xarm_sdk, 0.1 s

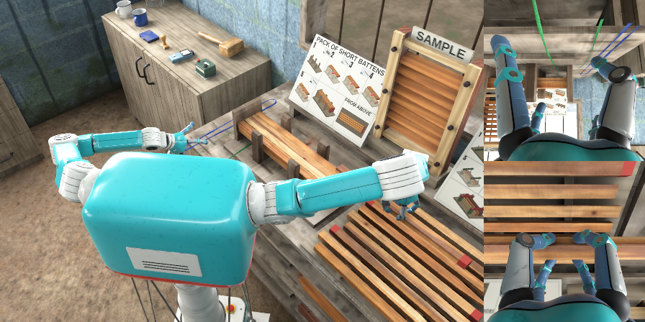R 223 -638 979, 0 0 -100, 100 3 0, 41, tips 0 -27 122, 27 0 123, 0 27 122, -27 0 122. L 496 94 933, 56 -53 -64, 16 82 -54, 100, tips 0 57 123, 90 0 114, 0 -57 123, -90 0 114. Base. Camera -686 -356 2093, 69 16 -71, 16 -98 -6
right.set_servo_cartesian([223.5, -638.2, 979.3, -179.9, -0.1, 91.8])
right.set_gripper_position(275)
right.move_thumb(0.0, -26.8, 122.4)
right.move_index(26.7, 0.0, 122.5)
right.move_middle(0.0, 27.4, 122.3)
right.move_ring(-27.4, 0.0, 122.2)
left.set_servo_cartesian([495.7, 94.5, 932.8, -139.6, 33.2, -166.2])
left.set_gripper_position(675)
left.move_thumb(0.0, 57.0, 122.9)
left.move_index(90.0, 0.0, 113.8)
left.move_middle(0.0, -56.6, 123.2)
left.move_ring(-89.6, 0.0, 114.2)
base.move(0.0, 0.0, 0.0)

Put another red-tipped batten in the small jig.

right.set_servo_cartesian([256.7, -590.6, 993.1, -179.9, -0.4, 91.8])
right.set_gripper_position(177)
right.move_thumb(0.0, -16.0, 118.3)
right.move_index(10.4, 0.0, 116.0)
right.move_middle(0.0, 10.5, 116.2)
right.move_ring(-12.3, 0.0, 116.7)
left.set_servo_cartesian([496.1, 94.4, 932.7, -139.6, 33.1, -166.2])
left.set_gripper_position(673)
left.move_thumb(0.0, 56.5, 122.7)
left.move_index(94.0, 0.0, 110.2)
left.move_middle(0.0, -56.3, 123.0)
left.move_ring(-93.2, 0.0, 111.3)
base.move(0.0, -0.1, 0.0)
